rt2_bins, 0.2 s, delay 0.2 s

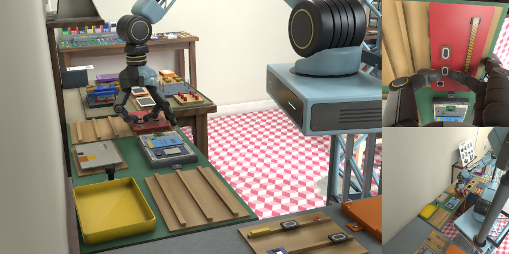R 532 -246 25, 0 0 -100, -97 -24 0, 14, tips 0 -20 158, 30 95 177, 0 17 161, -30 95 176. Base. Camera 428 1025 442, -4 -94 -33, -100 5 -4

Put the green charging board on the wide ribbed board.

0 125 135 144 128 128 128 223 128 128 128 128 140 121 128 128 128 128 140 121 128 128 128
